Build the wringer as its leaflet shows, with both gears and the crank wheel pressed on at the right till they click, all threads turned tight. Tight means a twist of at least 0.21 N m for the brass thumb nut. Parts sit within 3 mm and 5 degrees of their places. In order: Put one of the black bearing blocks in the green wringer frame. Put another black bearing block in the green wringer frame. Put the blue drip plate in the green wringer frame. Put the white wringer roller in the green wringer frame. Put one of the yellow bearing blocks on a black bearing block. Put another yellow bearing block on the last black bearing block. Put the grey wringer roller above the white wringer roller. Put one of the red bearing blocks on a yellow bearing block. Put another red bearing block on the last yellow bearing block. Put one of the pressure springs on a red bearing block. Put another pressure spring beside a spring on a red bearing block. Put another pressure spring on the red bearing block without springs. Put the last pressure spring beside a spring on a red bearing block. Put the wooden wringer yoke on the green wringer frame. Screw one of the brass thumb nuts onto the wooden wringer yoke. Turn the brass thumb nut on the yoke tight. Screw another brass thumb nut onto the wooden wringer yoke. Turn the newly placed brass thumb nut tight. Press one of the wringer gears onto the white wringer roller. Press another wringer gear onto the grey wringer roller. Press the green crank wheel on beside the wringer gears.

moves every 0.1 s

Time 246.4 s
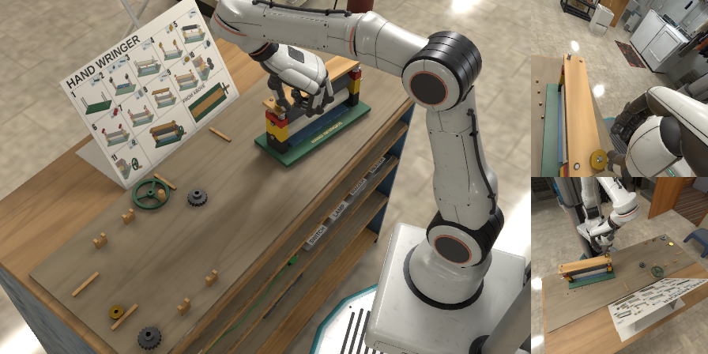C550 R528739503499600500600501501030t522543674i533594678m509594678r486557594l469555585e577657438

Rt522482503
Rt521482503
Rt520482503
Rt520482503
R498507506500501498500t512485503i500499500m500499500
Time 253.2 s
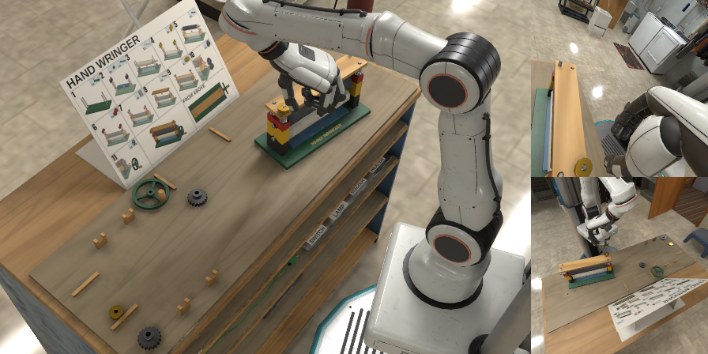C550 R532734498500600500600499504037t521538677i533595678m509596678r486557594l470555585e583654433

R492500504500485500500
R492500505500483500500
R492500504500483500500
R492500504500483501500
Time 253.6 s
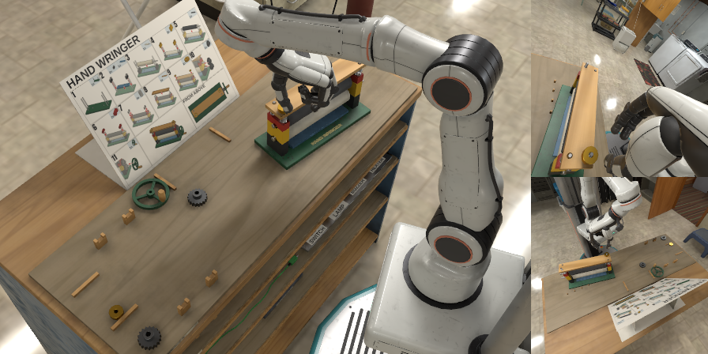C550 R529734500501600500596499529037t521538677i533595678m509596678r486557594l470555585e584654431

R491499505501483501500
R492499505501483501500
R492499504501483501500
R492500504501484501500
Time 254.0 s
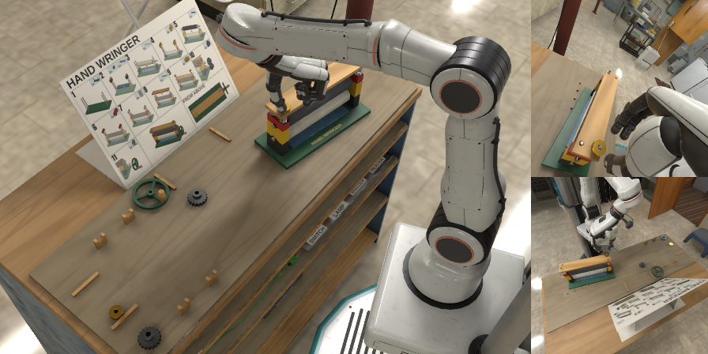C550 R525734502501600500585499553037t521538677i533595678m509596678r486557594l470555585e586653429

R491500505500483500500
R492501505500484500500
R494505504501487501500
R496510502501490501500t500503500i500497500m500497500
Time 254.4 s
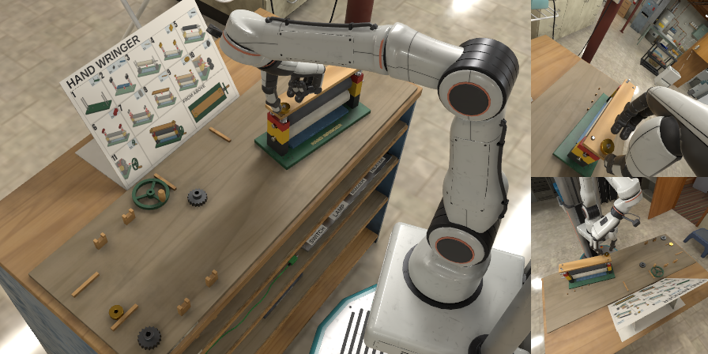C550 R521735504502600500572499570037t521538677i533595678m509596678r486557594l470555585e589652427

R498513501t500509500i500491500m500491500
R500512500500499501500t500512500i500488500m500488500
R501508500t500505499i500497499m500498499r500500499l500500499
Rt501514495i499493497m500495497r500501497l500500497
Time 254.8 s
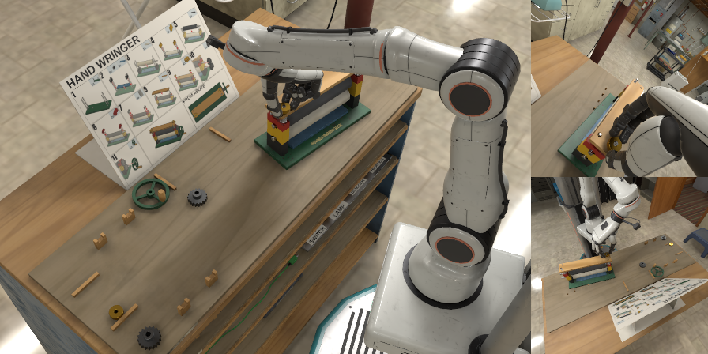C550 R520740505501600500567499575022t521544677i534588679m509588678r486557594l470555585e589652427

Rt503528489i498488495m499490494r500500496l501500496
Rt504534487i497484494m499486494r500500496l501501496
Ri497484494r499500496l501501496
R501500500500500500500t504533487i497482494m500486494r499500496l501501496
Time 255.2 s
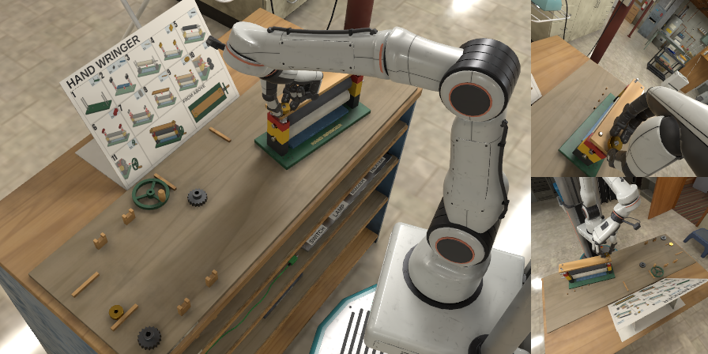C550 R520740505501600500567499575019t521547676i534588677m508587676r486557590l470556580e589652427

Rr500501496
Rr500501496l500501497
hold
R501500500500503500500r500501496l500501497
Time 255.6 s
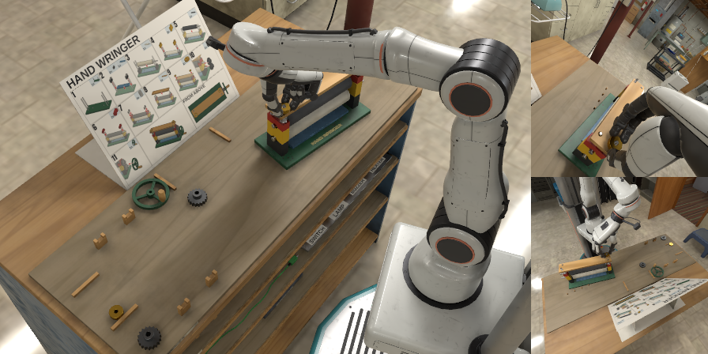C550 R520740505501600500567499575019t521547676i534588677m509587676r486558584l470558576e589652427

R501500500500506500500
R501500500500510500500t504530489i497484495m499488495r500501497l500501497
R501500500500514500500t506533487i497483494m499486494r499502498l500501498
R501500500500518500500
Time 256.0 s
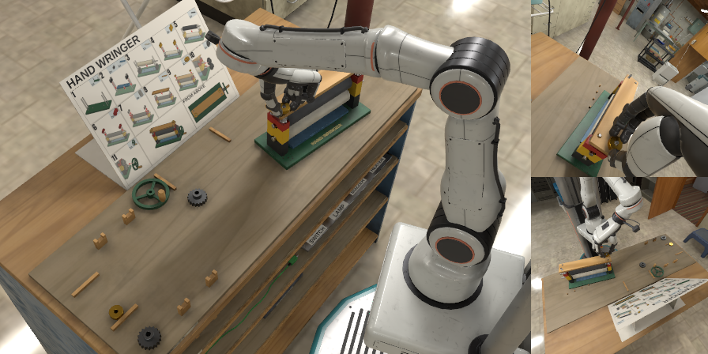C550 R520740505501600501577499564018t519547675i535587677m509587677r486559581l469559573e585653429

R502500500499521500500
R502500500499522500500t510533487r500502499
R502500499499521500500
R502500499499519500500
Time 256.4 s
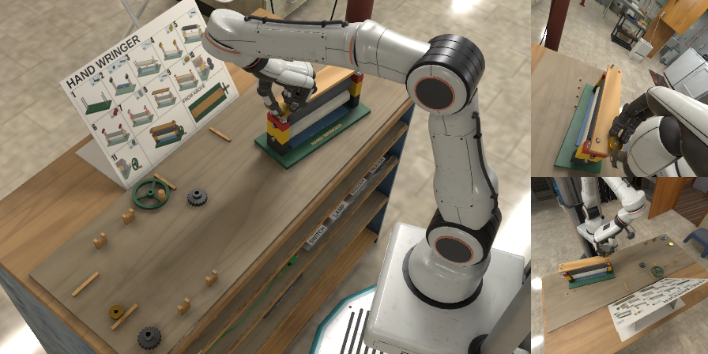C550 R520741505501600501593499538017t515548675i535587677m509587676r486561580l469559572e577656435

R502500500500517500500t514533488i495483494
R501500500500513500500
R501500500499509500500t516533488i495482494
hold
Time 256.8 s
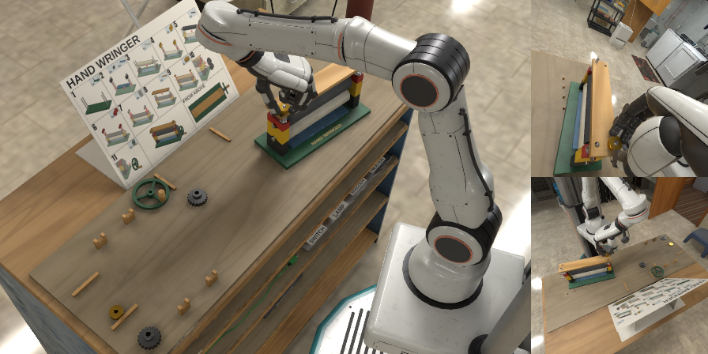C550 R520741505501600501598499520017t514548675i535587677m508586676r486561580l469559572e573658438

Rt517533487
R502500499
Rt518533487
Rt514525491i496486495m500490496
Rt504509498i499495499m500497499
Rt499500500i500501500m500501500
Rt499499500m500501500
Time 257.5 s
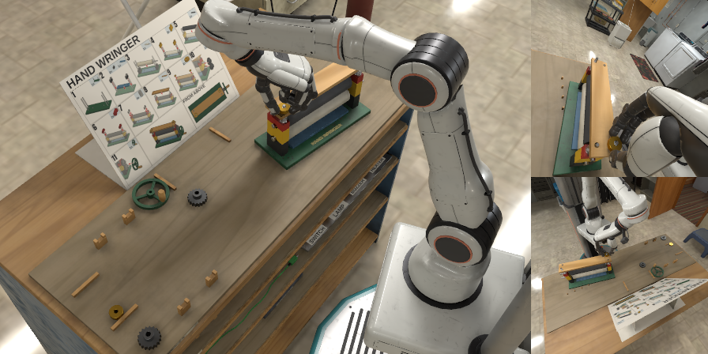C550 R520740505501600500598499519019t516547676i535587678m509587677r486561580l469559572e573658438

Rt499499500i500502500m500502500
Rt500499500i500503500m500502500
Rt501495500i500506500m500506500r500499502l500499502
Rt504493500i499507500r500500505
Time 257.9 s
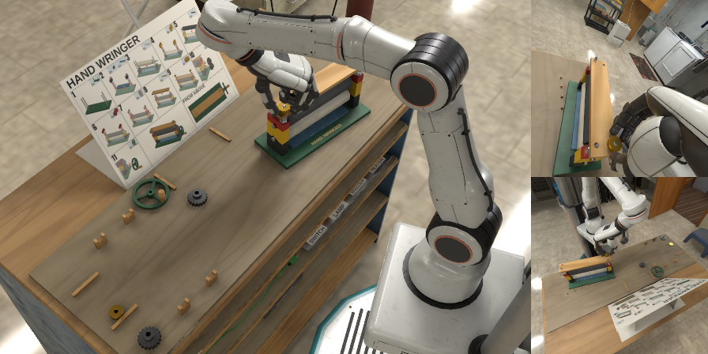C550 R520741505501600500598499518027t515543676i535591677m508591677r486561581l469558573e573658438

Rt505494501i498507501m500504501r500499506l501497507
Rt505498501i498506501r500499504l501498505
Rr500496506
Rr500498506l501498504
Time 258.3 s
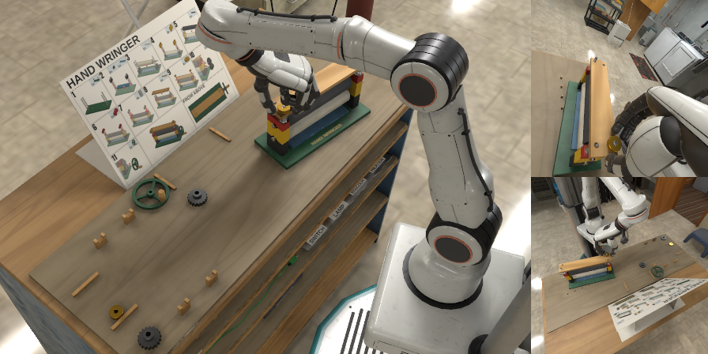C550 R520741505501600500598499518035t521539677i533595678m509594678r486559587l469556579e573658438

Ri500503501r500498506
R501500500l501499503
Rr500500503l500500502
Ri501502501l500501502
R501500500500497500500
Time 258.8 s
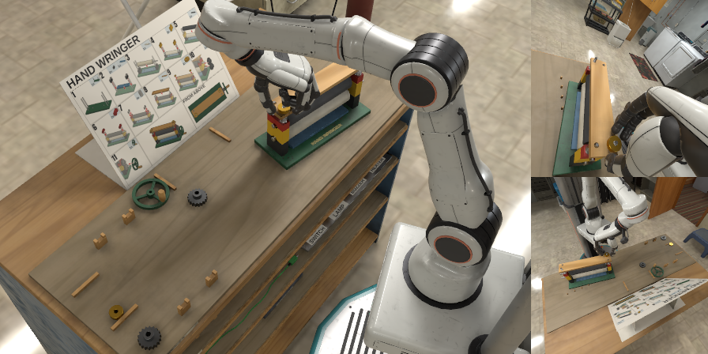C550 R520740505501600500598499518035t521539677i533596678m509594678r486557594l470554583e573658438

R501500500500492501500
R501501500500485501500i501501500
R501501500500479500500
R500501500500473500500i501500500
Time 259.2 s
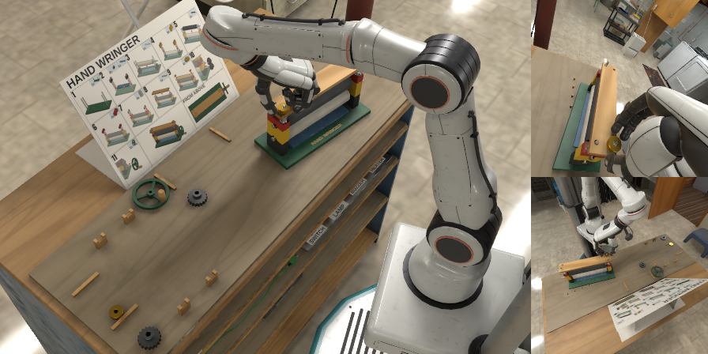C550 R520740505501600500594499534035t521539677i533597678m509594678r486557594l470555584e577656435

R500500500500470501500
R501500500500472501500i500499500
R501501499500475501500t500503500i500497500m500498500
R500501499500483501500t500509500i500491500m500492500
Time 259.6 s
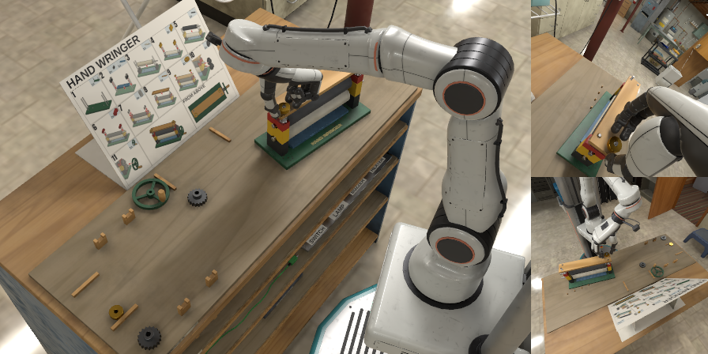C550 R520740505501600500569499573034t521540677i534596678m509594678r486557594l470555584e588652428

R500501499500489500500t500510500i500487500m500489500
R500501500500495500500t500505500i500492500m500496500
Rt500499499i500493499
Rt501514495i499494497m500494497r500500498l501501499
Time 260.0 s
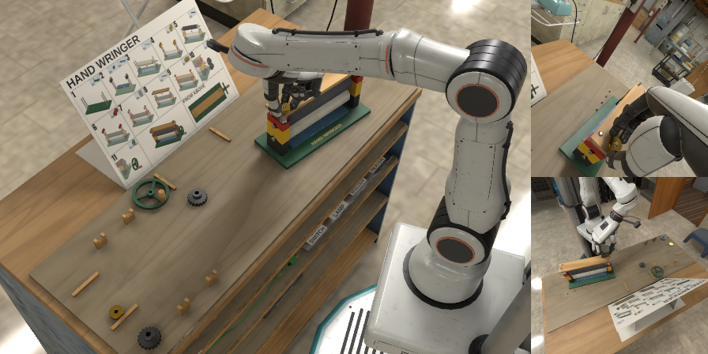C550 R520740505501600501561499579023t521544677i534588679m509588678r486557594l470555584e591652426

Rt503527491i498488496m500488495r500500496l501501497
Rt504537486i497484494m499484493l501501496
Rt504537486i497483494m499484493r500500496
R500500500500503501500r500500496l501501496
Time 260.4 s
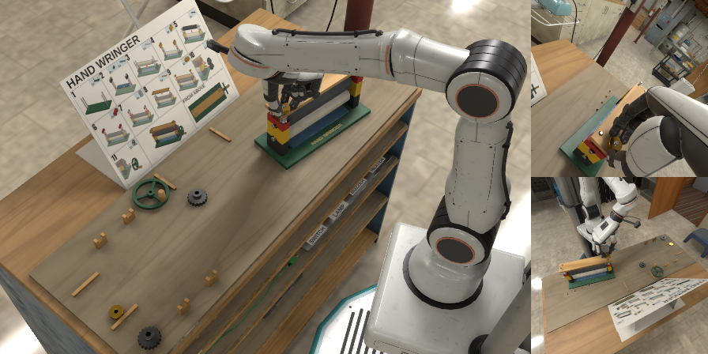C550 R520740505501600501561499579018t521547676i535587678m508586677r486557590l470556580e591652426

R500500500500507501500r500500496
R500500500499512500500i496483494r499500496l500501497
R500500500499516500500t505534487r499501496l500501497
R501500500500519500500t506533488i496484495r500501496l500501497
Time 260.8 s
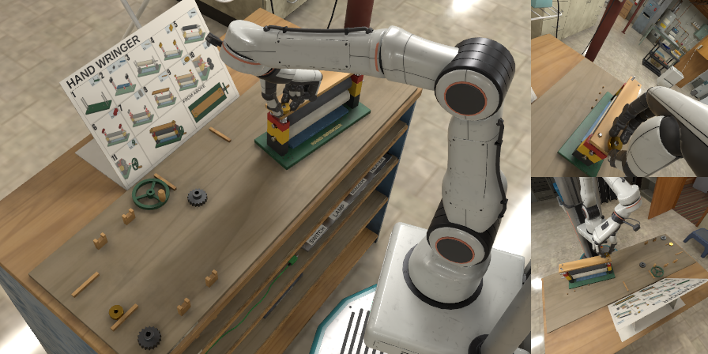C550 R520740505500600501573499568018t518547676i534586678m508587678r486557585l470558576e586653429

R501500500500523500500t508532489i497485495m500484493r500501496l500501497
R501500499499524500500
R501500499499524500500t512529490i496487496m500485494r499501497l500501498
R502500499499521500500t514527491r499502498
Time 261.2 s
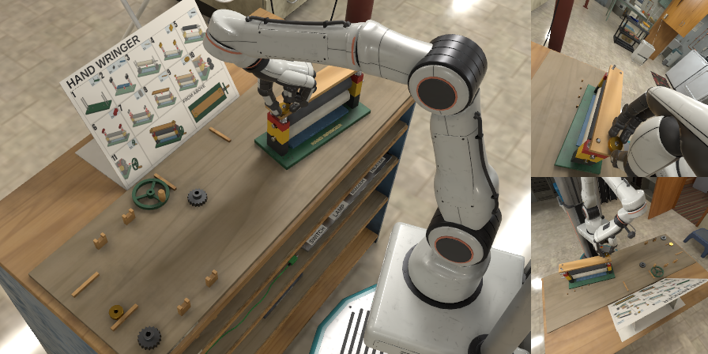C550 R520740505500600501590499543017t513548676i536586678m509587678r486558581l469559573e578656434

R501500499499518500500t515525492i496488496m499486494
R501501500499514500500t516524492m499487494r500502499
R501501500499509500500t516523493m499489495r500502499
R501501500499505500500t517523493
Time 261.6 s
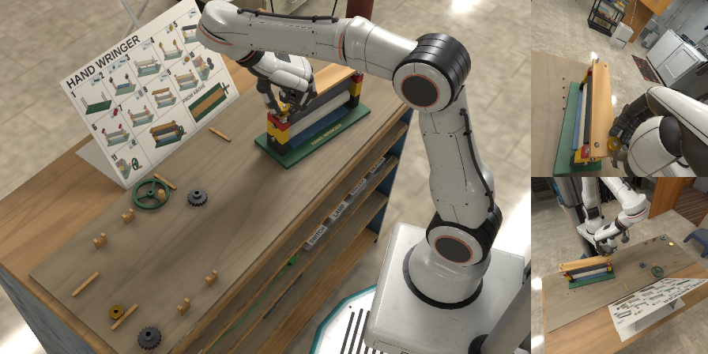C550 R520740505501600501598499521017t513548676i535587678m508585677r486560580l469559572e574658438

Rm500490496
Rt518523493
hold
Rt510518495i497491497m500493497
Rt502506499i499497499m500497499
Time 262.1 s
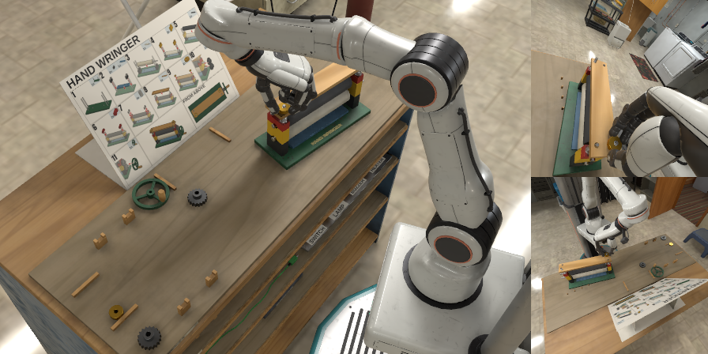C550 R520740505501600500598499518019t519546677i535587678m508586677r486561579l469559572e573658438

Rt499500500i500501500m500501500
Rt499499500m500501500
Rt500499500i500502500m500502500
Rt500498500i500503500m500502500
Rt501494499i500507500m500506500r500499502l500499502
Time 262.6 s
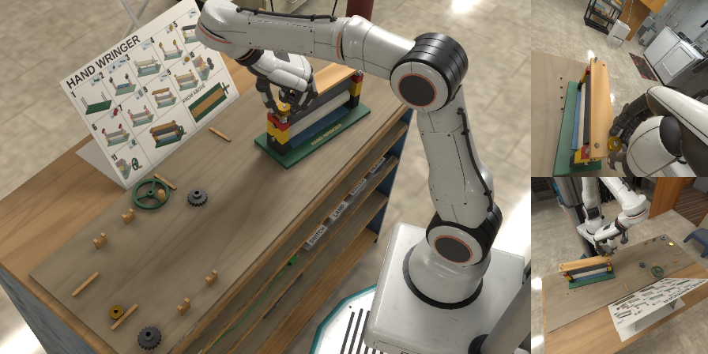C550 R520741505501600500598499518024t518543677i535589678m508589678r486561579l469559572e573658438

Rt503493499i499508500m500508500
Rt503495500i499508500m500506500r500497508l501497507
R501500500t502499501i498506501m500502501r500498505l501499504
Ri499505501r500496506l501498508
